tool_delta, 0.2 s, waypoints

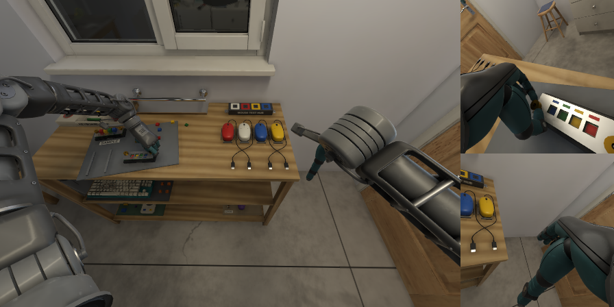R 244 389 267, 0 100 0, 65 0 76, 96, tips 15 -12 123, 21 106 124, 4 106 125, -13 107 122. L -339 597 457, 0 100 0, -83 0 56, 8, tips 18 -30 107, 18 -62 108, 7 -45 63, -10 -42 56. Camera 625, 0 80 61, 100 0 0

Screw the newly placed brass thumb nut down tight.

R500500500 L499500500501500442508t499506499i499494500m500501505r500501504
